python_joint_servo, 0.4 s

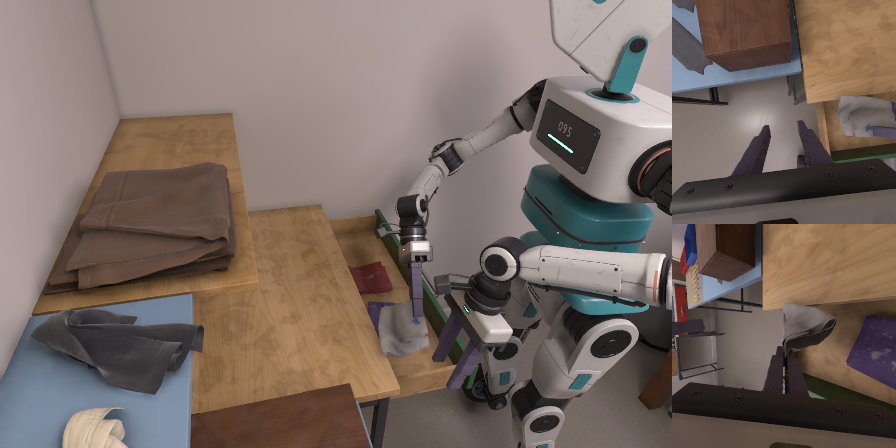R joints 45 19 -68 86 -107 54 52, 442 97 826, 2 68 -73, -2 -73 -68, 4. L joints 106 64 -123 113 -101 64 59, 457 328 909, 20 3 -98, 14 -99 0, 50. Torso joints 409. Base. Camera 736 825 1575, -10 -83 -55, -99 10 3
right.servo_j([0.785, 0.339, -1.188, 1.506, -1.868, 0.939, 0.906])
right.gripper.move(0.004)
left.servo_j([1.844, 1.123, -2.140, 1.971, -1.771, 1.115, 1.031])
left.gripper.move(0.050)
torso.move(0.409)
base.move(0.000, 0.000, 0.000)

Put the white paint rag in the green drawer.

right.servo_j([0.773, 0.348, -1.203, 1.528, -1.899, 0.940, 0.934])
right.gripper.move(0.000)
